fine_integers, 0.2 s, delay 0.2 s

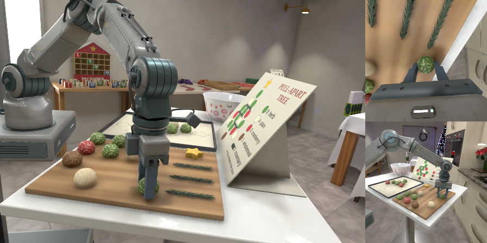R 451 -479 32, -1 0 -100, 18 -98 0, 43. Base. Camera 412 -912 303, 22 93 -28, 97 -20 10
45143,-47873,3192,-31279,-2868,82,4323,0,0,0

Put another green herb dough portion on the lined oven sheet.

45063,-47833,4077,-31281,-2865,75,4028,4,1,0
